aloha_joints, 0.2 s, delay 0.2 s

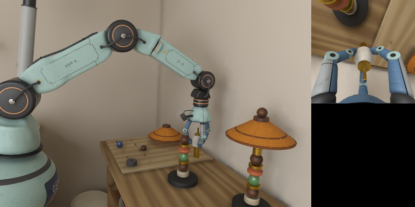R joints -6 45 68 -1 60 -80, 609 70 938, 0 1 -100, 7 100 1, 36, tips 0 -25 146, 24 14 146, -22 13 146. Torso joints 286. Base. Camera 256 -797 1265, 19 96 -19, 98 -19 3
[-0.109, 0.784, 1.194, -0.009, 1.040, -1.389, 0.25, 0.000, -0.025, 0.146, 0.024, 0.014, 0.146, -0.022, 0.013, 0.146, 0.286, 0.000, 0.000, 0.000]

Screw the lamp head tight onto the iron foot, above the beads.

[-0.098, 0.713, 1.227, -0.007, 1.084, -1.697, 0.15, 0.000, -0.005, 0.137, -0.003, -0.002, 0.131, 0.005, -0.003, 0.131, 0.286, 0.000, 0.000, 0.000]
